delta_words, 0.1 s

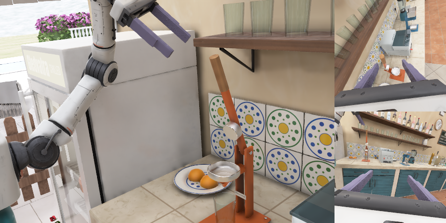R -603 475 99, 95 7 30, 30 0 -95, 128. L 16 79 794, 69 70 -21, -50 25 -83, 86. Camera 1536, -3 30 95, 100 9 0

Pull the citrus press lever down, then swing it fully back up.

R up 1 L right 20 down 10 away 23 tipaway 3 ccw 5 tipleft 1 close 3
